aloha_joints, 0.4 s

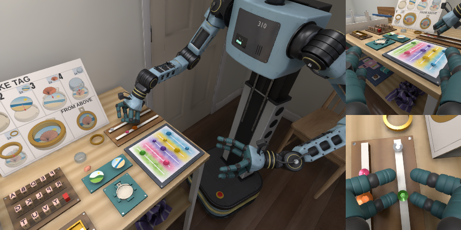R joints 21 15 -27 86 11 -60 108, 607 -152 850, 62 10 -78, 16 -99 0, 16, tips 19 -16 109, 19 16 109, -19 16 109, -19 -16 109. L joints -47 36 7 116 -24 29 139, 383 241 925, 82 -57 -7, -57 -82 -2, 112, tips 19 66 131, 19 -66 131, -19 -66 131, -19 66 131. Torso joints 758. Base. Camera 762 541 1500, -38 -64 -66, -88 48 4
[-0.820, 0.632, 0.119, 2.019, -0.425, 0.512, 2.432, 1.00, 0.019, 0.066, 0.131, 0.019, -0.066, 0.131, -0.019, -0.066, 0.131, -0.019, 0.066, 0.131, 0.361, 0.259, -0.471, 1.498, 0.188, -1.055, 1.888, 0.14, 0.019, -0.016, 0.109, 0.019, 0.016, 0.109, -0.019, 0.016, 0.109, -0.019, -0.016, 0.109, 0.758, 0.000, 0.000, 0.000]

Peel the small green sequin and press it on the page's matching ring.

[-0.820, 0.633, 0.119, 2.019, -0.425, 0.512, 2.432, 1.00, 0.019, 0.066, 0.131, 0.019, -0.066, 0.131, -0.019, -0.066, 0.131, -0.019, 0.066, 0.131, 0.360, 0.257, -0.473, 1.495, 0.184, -1.050, 1.889, 0.06, 0.019, -0.011, 0.109, 0.019, 0.011, 0.109, -0.019, 0.011, 0.109, -0.019, -0.011, 0.109, 0.758, 0.000, 0.000, 0.000]
